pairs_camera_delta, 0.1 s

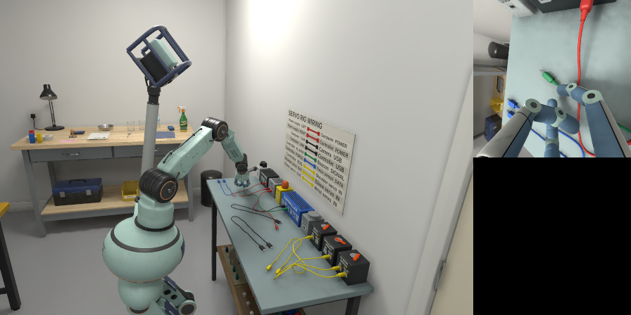R 39 166 1889, 5 58 82, -12 81 -57, 26, tips 0 29 103, 15 9 146, -15 9 146. Base. Camera 795, 3 -95 -32

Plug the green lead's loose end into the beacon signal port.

position x=+8 y=-3 z=+16 grip=-1 thumb thumb_x=+0 thumb_y=+0 thumb_z=+0 index index_x=+1 index_y=-1 index_z=-1 middle middle_x=+0 middle_y=-1 middle_z=+0 | base forward=+0 left=+0 turn_left=+0.0
